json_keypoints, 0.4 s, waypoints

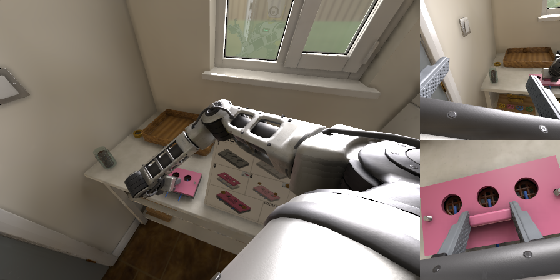R 472 -113 51, 37 -47 -80, -78 -62 1, 55. L 339 423 423, 77 -63 -7, -61 -71 -35, 110. Base. Head -36 42. Camera 108 -49 574, 60 -44 -67, -59 -81 0
{"right": {"points": [427.6, -55.8, 146.6, 501.6, -89.3, 50.6, 442.6, -136.2, 51.0]}, "left": {"points": [246.7, 498.8, 431.7, 299.6, 377.0, 400.4, 379.1, 469.1, 446.1]}, "base": [0.0, 0.0, 0.000], "head": [-0.630, 0.733]}

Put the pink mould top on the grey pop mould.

{"right": {"points": [427.4, -55.5, 145.0, 505.9, -85.5, 49.1, 438.3, -139.3, 49.6]}, "left": {"points": [246.5, 498.9, 431.7, 299.4, 377.1, 400.4, 378.9, 469.2, 446.2]}}
